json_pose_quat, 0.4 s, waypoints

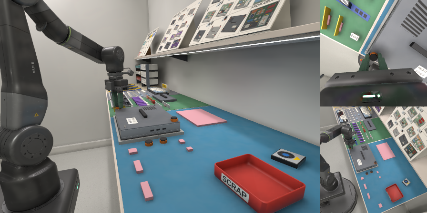R 357 241 67, 0 0 -100, 60 -80 0, 24. Base. Camera 322 -582 256, 27 93 -24, 96 -29 -3
{"arm": {"position": [0.357, 0.241, 0.067], "rotation": [0.001, 0.948, 0.318, 0.000], "gripper": 0.024}, "base": [0.000, 0.000, 0.000]}

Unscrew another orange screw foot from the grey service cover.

{"arm": {"rotation": [0.001, 0.997, 0.082, 0.000], "gripper": 0.039}}
